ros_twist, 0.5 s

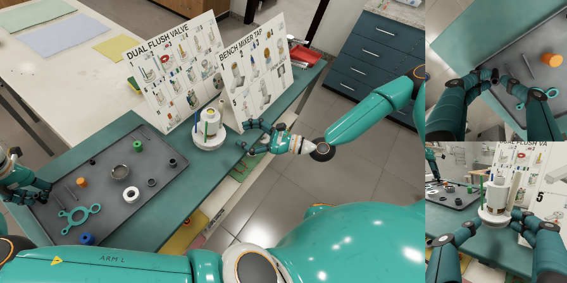R 477 50 88, 62 75 -24, 79 -60 15, 50, tips 0 -34 146, 12 33 147, -12 33 146. L 438 667 45, 0 -1 -100, -7 -100 1, 14, tips 0 16 146, 12 -15 146, -12 -15 146. Base. Camera 74 313 666, 56 -22 -80, -28 -96 6

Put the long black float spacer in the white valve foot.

right_twist: {linear: {x: 0.000, y: 0.000, z: 0.000}, angular: {x: 0.00, y: 0.00, z: 0.00}}
right_gripper: {position: 0.051}
right_thumb: {thumb_x: 0.000, thumb_y: 0.000, thumb_z: 0.000}
right_index: {index_x: 0.000, index_y: 0.000, index_z: 0.000}
right_middle: {middle_x: 0.000, middle_y: 0.000, middle_z: 0.000}
left_twist: {linear: {x: 0.000, y: 0.000, z: 0.000}, angular: {x: 0.00, y: 0.00, z: 0.00}}
left_gripper: {position: 0.000}
left_thumb: {thumb_x: 0.000, thumb_y: -0.009, thumb_z: 0.001}
left_index: {index_x: 0.000, index_y: 0.005, index_z: 0.000}
left_middle: {middle_x: 0.000, middle_y: 0.005, middle_z: 0.000}
cmd_vel: {linear: {x: 0.000, y: 0.000}, angular: {z: 0.000}}
